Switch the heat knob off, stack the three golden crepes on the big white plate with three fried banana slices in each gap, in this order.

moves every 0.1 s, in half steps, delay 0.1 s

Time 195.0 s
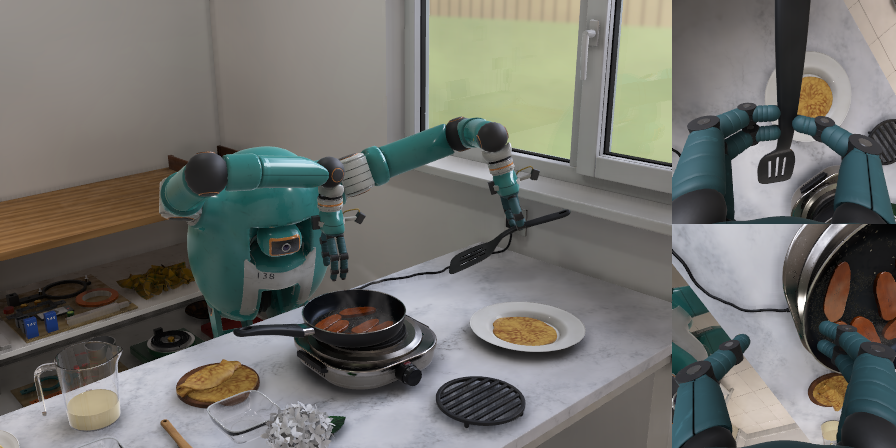C519 R496676689500600500530500405076t500453646i512546647m488546647e432607652 L610662705529595489494490401011t500517631i512488629m488490630e585620785

hold
hold
Lt500485487i500507498m500507496
hold
hold
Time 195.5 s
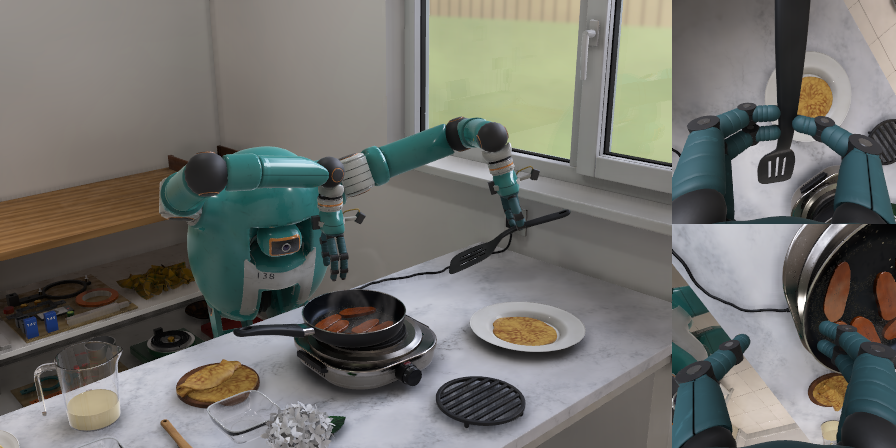C519 R496676689500600500530500405076t500453646i512546647m488546647e432607652 L610662705529595489494490401011t500517630i512488630m488489630e585620785

hold
hold
hold
hold
hold
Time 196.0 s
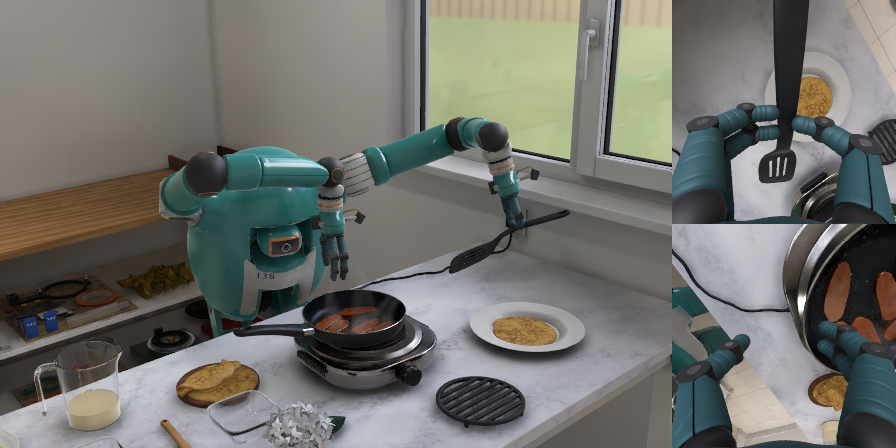C519 R496676689500600500530500405076t500453646i512546647m488546647e432607652 L610662705529595489494490401011t500517630i512488630m488489630e585620785

hold
hold
hold
hold
hold
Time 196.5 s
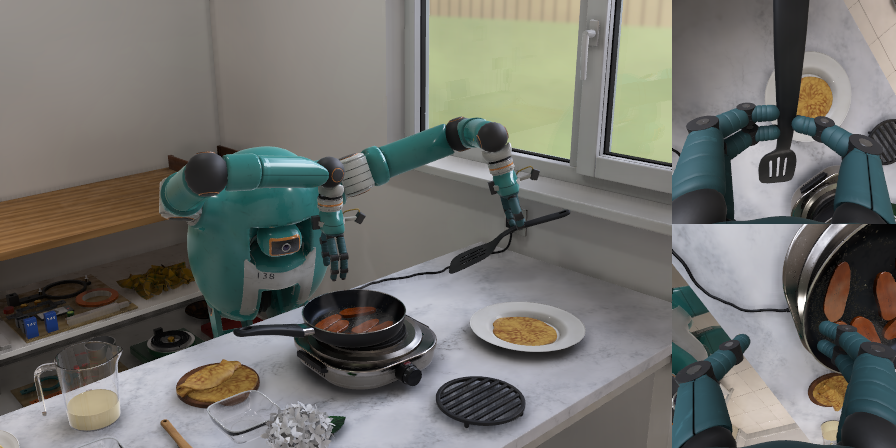C519 R496676689500600500530500405076t500453646i512546647m488546647e432607652 L610662705529595489494490401011t500517630i512488630m488489630e585620785

hold
hold
hold
L492518520501492508500
L484538541501482515500
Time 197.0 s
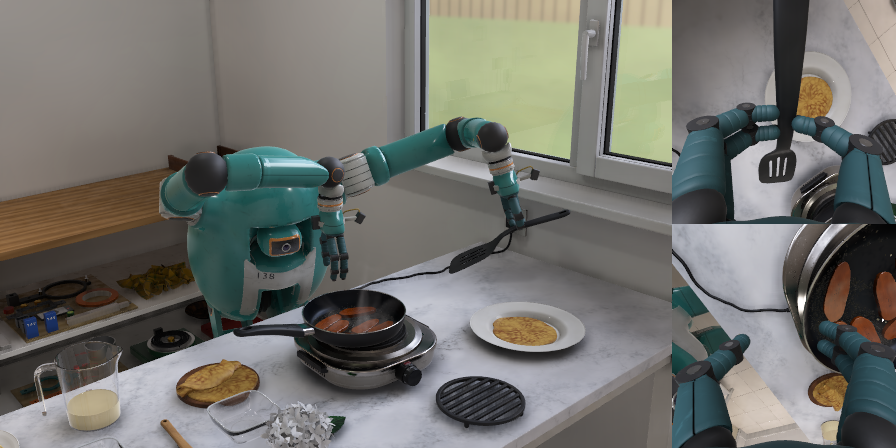C519 R496676689500600500530500405076t500453646i512546647m488546647e432607652 L610662705529595489494490401011t500517630i512488630m488489630e585620785

L478550555500474519500
L476556561500472521500
L474558561500472521500
L474558561500472521500e483520550
L476558562500470521500e482522548
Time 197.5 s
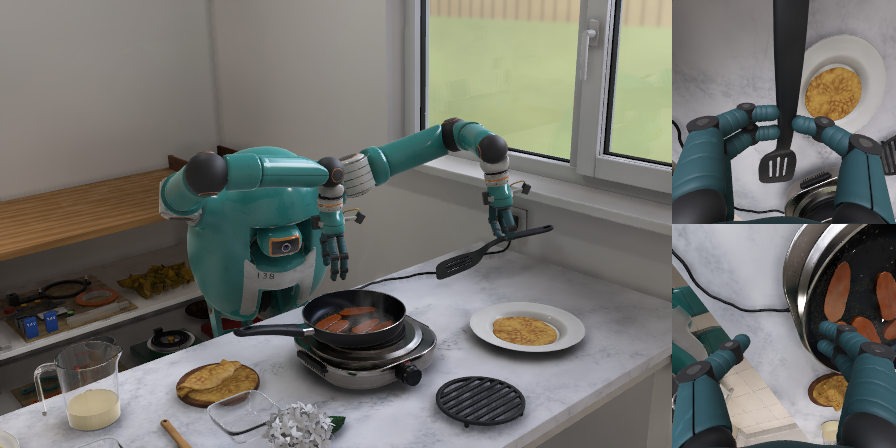C519 R496676689500600500530500405076t500453646i512546647m488546647e432607652 L604675719515599494518491402011t500517630i512488630m488489630e582623796

L476558561500472521500
L476562561500474521500
L477568558502476520500
L481568546502482514500
L488566533501488508500e488512521
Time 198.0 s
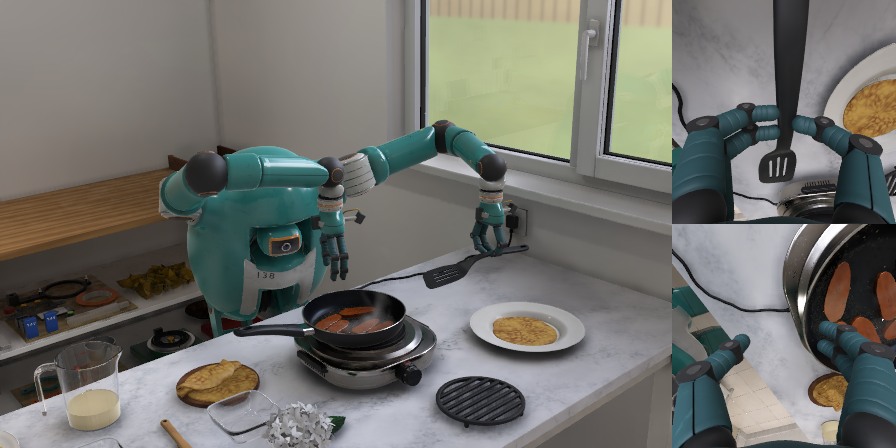C519 R496676690500600500530500405076t500453646i512546647m488546647e432607652 L597692736497600497543498410011t500517630i512488630m488489630e576627809

L492566521
L495566516
L497556511
L499544504
L499536503
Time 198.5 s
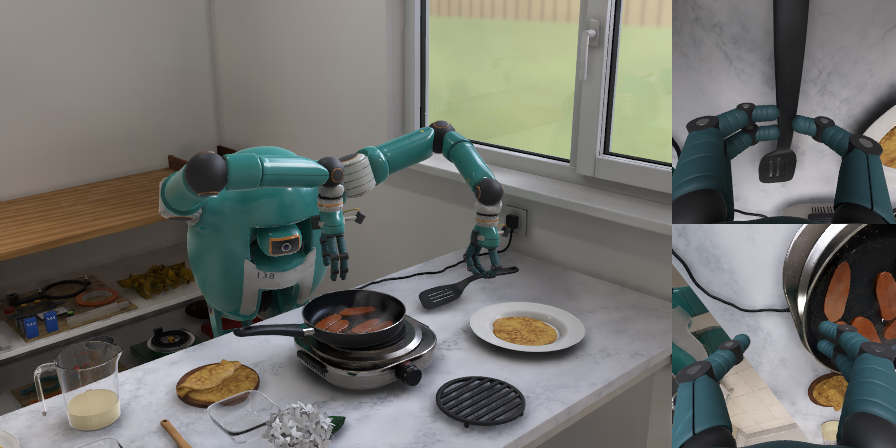C519 R496676689500600500530500405076t500453646i512546647m488546647e432607652 L595711742494600497548500412011t500517630i512488630m488489630e575627810

L500530500t500488491i500506499m500506498
L500516500t500496497i500503499m500502499
L500504500t500501500i500500499m500499500
Lt500503500i500499498m500498499
Lt500504501i500498499m500497500
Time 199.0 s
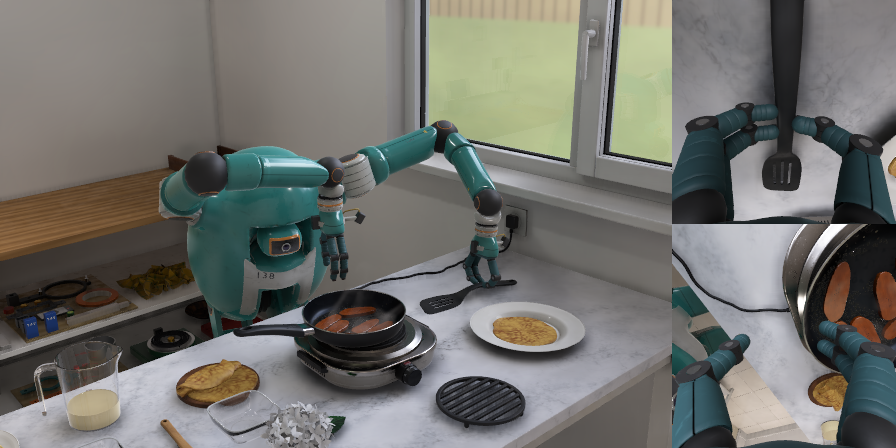C519 R496676689500600500530500405076t500453646i512546647m488546647e432607652 L595716742494600496548500412013t500517630i512486631m488487630e576627809

Lt500505500i500496499m500496500
Lt500507500i500492500m500491500
Lt500504499m500492500
Lt500502500i500495501
Lm500497501
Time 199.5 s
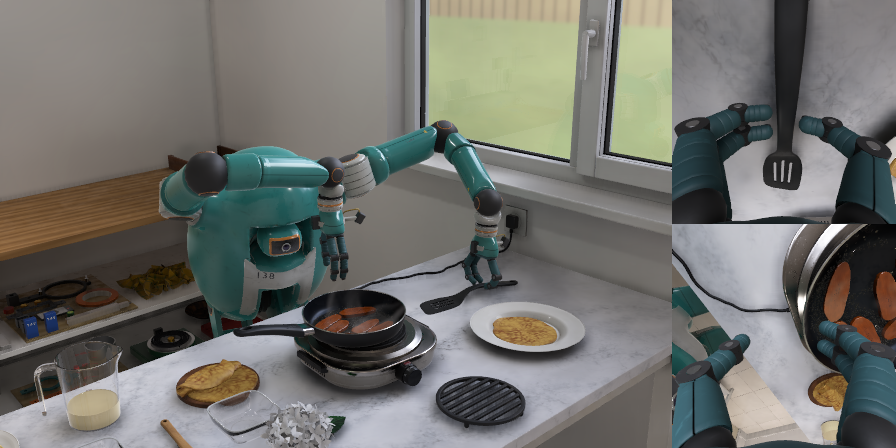C519 R496676689500600500530500405076t500453646i512546647m488546647e432607652 L595716742494600497548500412028t500524629i512479630m488479630e576627809

hold
hold
hold
hold
hold
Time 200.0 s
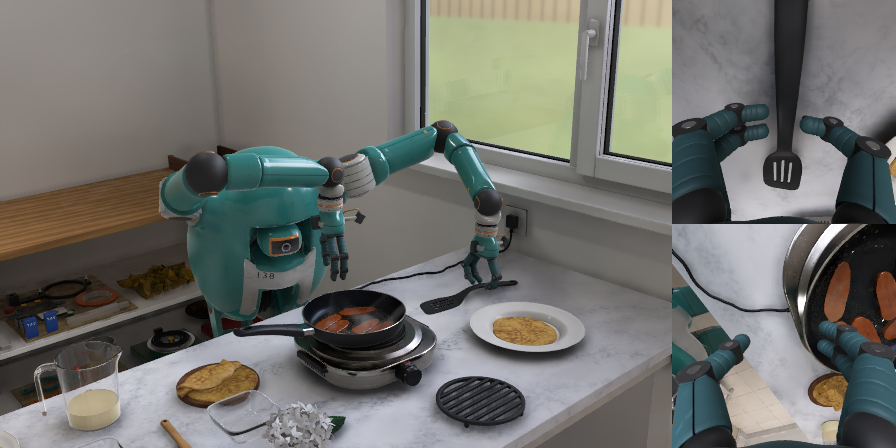C519 R496676689500600500530500405076t500453646i512546647m488546647e432607652 L595716742494600497548500412030t500525630i512478631m488477631e576627809

hold
hold
hold
L502508499500498500500t500497499i500501499m500501499
L502514499500496500500t500494498i500503499m500503499e503506497
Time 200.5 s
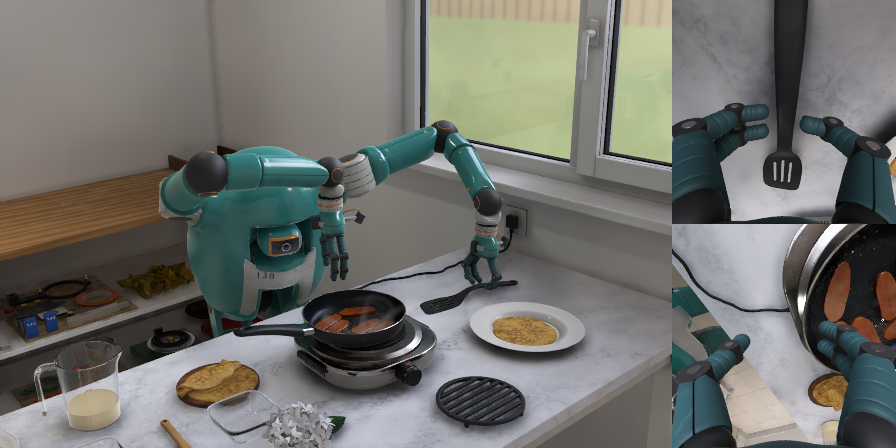C519 R496676689500600500530500405076t500453646i512546647m488546647e432607652 L595716742494600497548500412030t500525630i512478631m488477631e576627809

L502510499t500494500i500505500m500505500
hold
Li500504501m500504501
Lt500498500i500505500m500505500
Lt500497500i500505500m500505500
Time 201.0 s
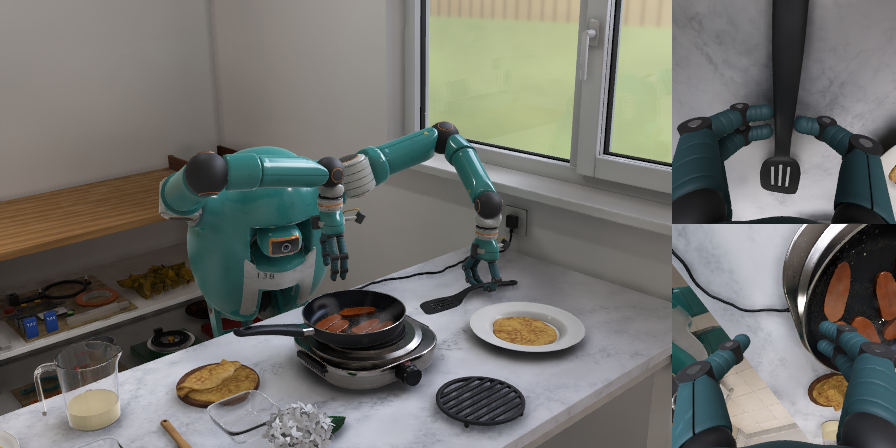C519 R496676689500600500530500405076t500453646i512546647m488546647e432607652 L595718742494600496550500413019t500518630i512482631m488482631e577627808

Lt500502500i500500499m500505500
Lt500499499i500502499m500502499
Lt500492495i500507496m500506496
Lt500485491i500512494m500510493
Lt500484490i500513493m500511493
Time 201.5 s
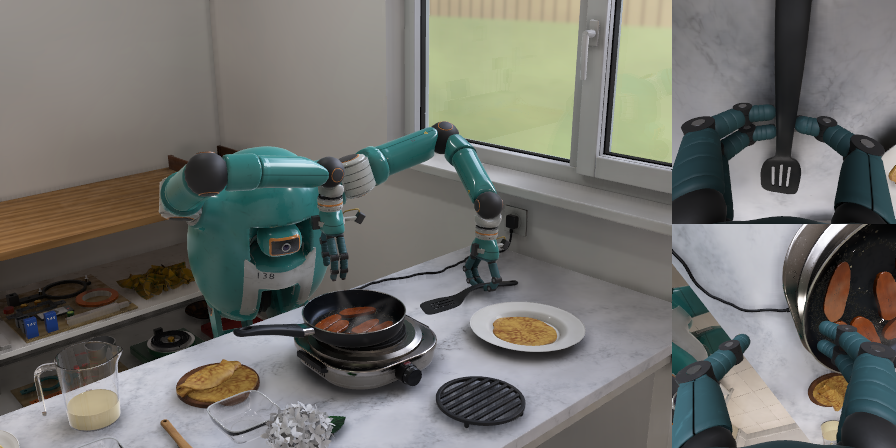C519 R496676689500600500530500405076t500453646i512546647m488546647e432607652 L595718742494600496550500413015t500518629i512485630m488486630e577627808

Lt500485491i500513494m500512494
Lt500485492
hold
hold
hold
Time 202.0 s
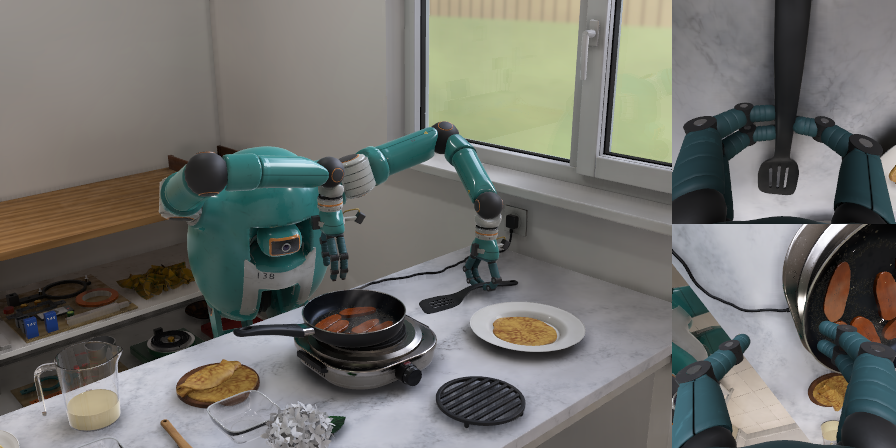C519 R496676689500600500530500405076t500453646i512546647m488546647e432607652 L595718742494600496549500413013t500516629i512486630m488487630e577627808

hold
hold
hold
hold
hold
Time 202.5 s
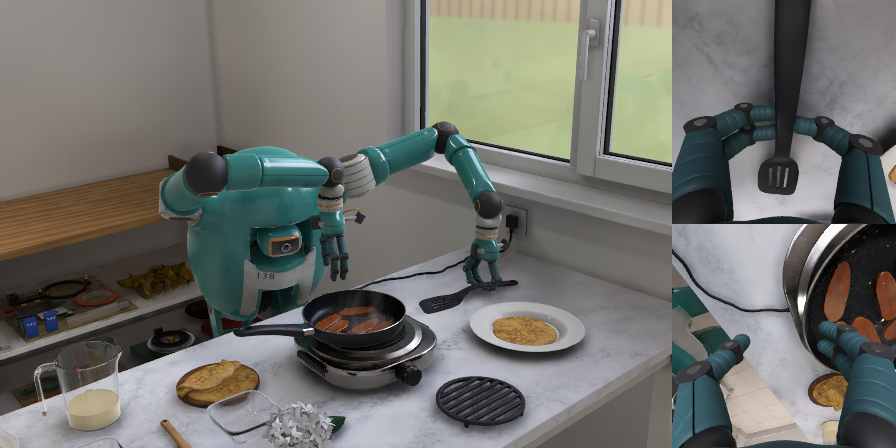C519 R496676689500600500530500405076t500453646i512546647m488546647e432607652 L595718742494600496549500413013t500516629i512486630m488487630e577627808

hold
hold
hold
hold
hold
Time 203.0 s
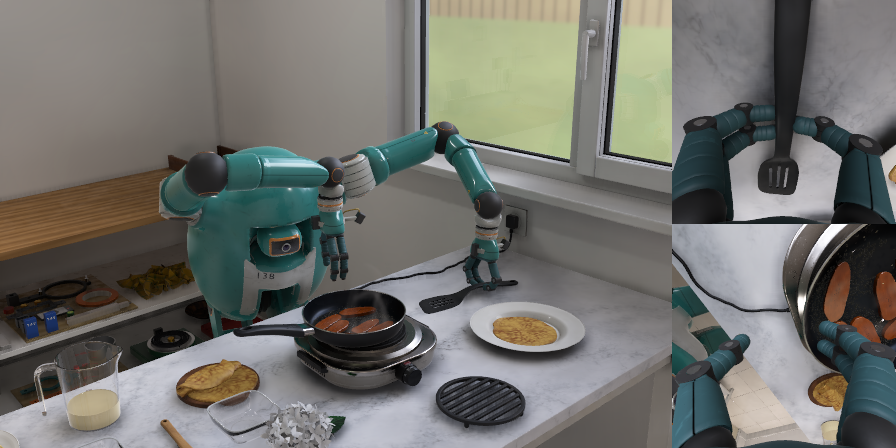C519 R496676689500600500530500405076t500453646i512546647m488546647e432607652 L595718742494600496550500413013t500516629i512486630m488487630e577627808

hold
hold
hold
hold
hold
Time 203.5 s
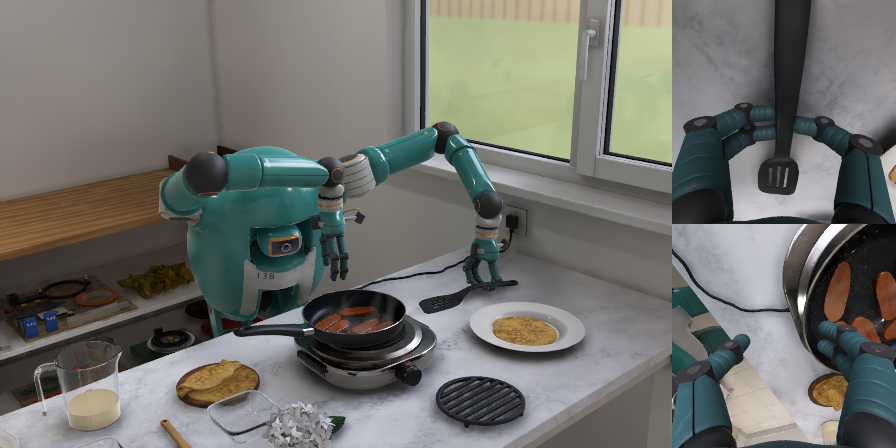C519 R496676689500600500530500405076t500453646i512546647m488546647e432607652 L595718742494600496550500413013t500516629i512486630m488487630e577627808

hold
hold
hold
hold
hold
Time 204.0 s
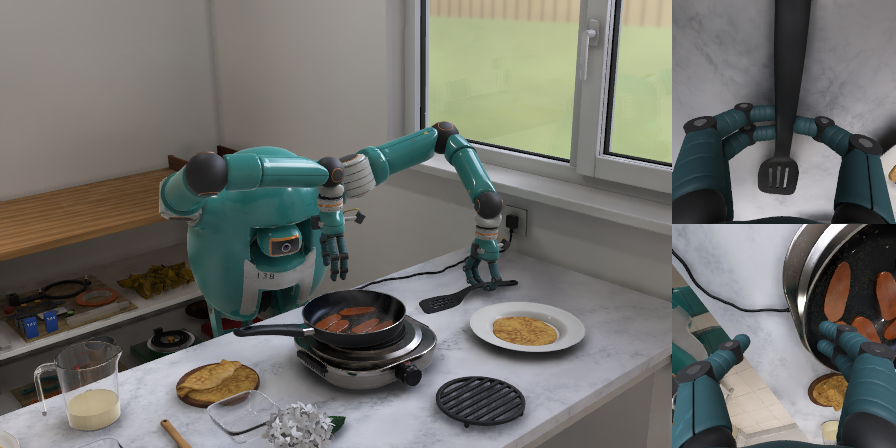C519 R496676689500600500530500405076t500453646i512546647m488546647e432607652 L595718742494600496550500413013t500516629i512486630m488487630e577627808

hold
hold
hold
hold
hold
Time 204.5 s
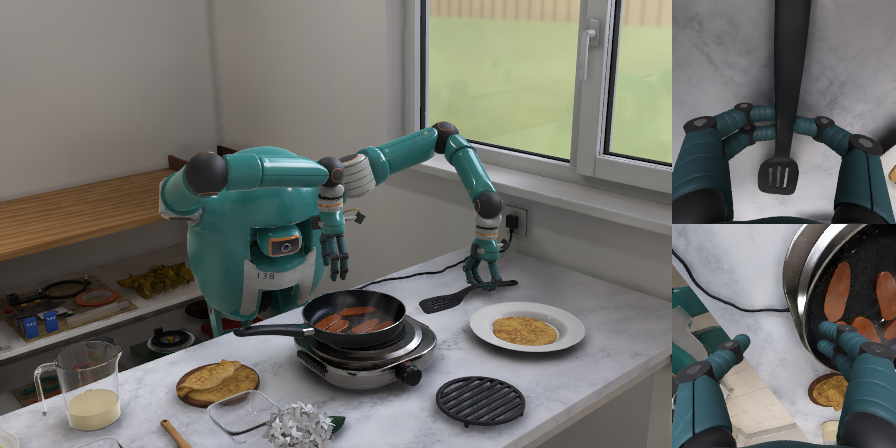C519 R496676689500600500530500405076t500453646i512546647m488546647e432607652 L595718742494600496549500413013t500516629i512486630m488487630e577627808

hold
hold
hold
hold
hold
